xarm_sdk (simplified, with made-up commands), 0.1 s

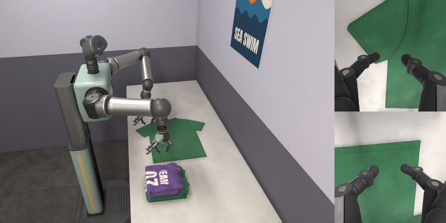R 422 -157 876, 0 -5 -100, -100 1 0, 36, tips 0 -29 145, 23 102 129, 0 25 146, -23 100 131. L 354 164 886, 1 -2 -100, 100 -1 1, 36, tips 0 28 145, 23 -101 130, 0 -26 147, -23 -101 130. Base. Camera 278 -1333 1939, 12 83 -54, 99 -16 -1
right.set_servo_cartesian([422.0, -156.7, 875.6, -179.8, -3.1, -90.6])
right.set_gripper_position(244)
right.move_thumb(0.0, -28.6, 144.6)
right.move_index(23.0, 102.2, 129.4)
right.move_middle(0.0, 25.4, 146.1)
right.move_ring(-23.0, 100.2, 131.3)
left.set_servo_cartesian([354.1, 164.0, 885.6, 179.4, 1.1, 89.3])
left.set_gripper_position(244)
left.move_thumb(0.0, 28.3, 144.7)
left.move_index(23.0, -101.3, 130.4)
left.move_middle(0.0, -25.6, 146.7)
left.move_ring(-23.0, -101.4, 130.3)
base.move(0.0, 0.0, 0.0)

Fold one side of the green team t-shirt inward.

right.set_servo_cartesian([407.4, -160.2, 863.7, -179.8, -4.1, -90.6])
right.set_gripper_position(249)
right.move_thumb(0.0, -28.3, 144.6)
right.move_index(23.0, 102.7, 129.4)
right.move_middle(0.0, 25.9, 146.1)
right.move_ring(-23.0, 103.1, 128.5)
left.set_servo_cartesian([332.0, 174.4, 871.9, 179.7, 0.5, 89.8])
left.move_thumb(0.0, 28.0, 144.7)
left.move_index(23.0, -102.8, 129.8)
left.move_middle(0.0, -26.5, 146.9)
left.move_ring(-23.0, -103.1, 129.0)
